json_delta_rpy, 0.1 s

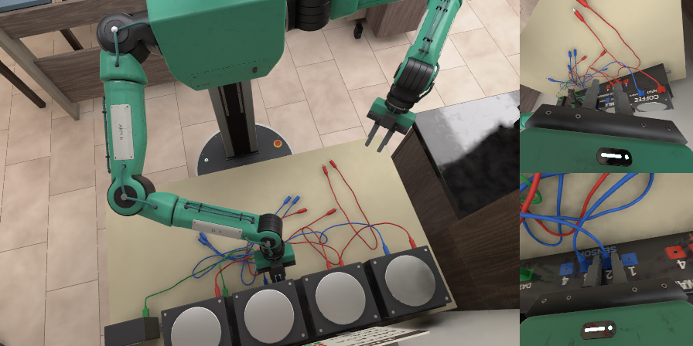R 697 5 51, 51 0 -86, 0 100 0, 17. L 429 353 260, 35 -36 -86, 72 70 0, 26. Base. Camera 800 -32 1098, -40 5 -91, 23 97 -4

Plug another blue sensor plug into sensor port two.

{"right": {"position": {"x": 0.1, "y": -0.4, "z": -0.1}}, "base": {"forward": -0.3, "left": -0.1, "turn_left": 0.0}}
